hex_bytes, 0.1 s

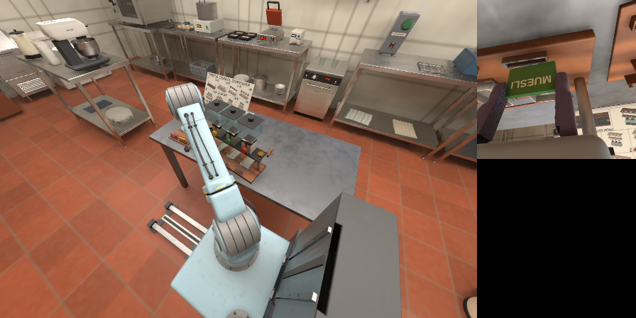R -209 696 695, 17 96 24, -81 0 58, 55. Base. Camera 777, 0 76 65, 100 0 0

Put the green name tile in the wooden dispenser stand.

7F56CA80380B805820607800800800
